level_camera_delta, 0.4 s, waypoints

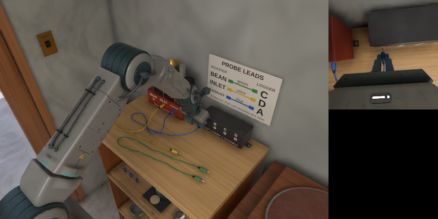R 113 730 798, 29 91 28, 71 -1 -71, 10. Base. Camera 1629, -3 63 78, 100 5 0

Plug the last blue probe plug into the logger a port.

R508500507500500500490 B500500500
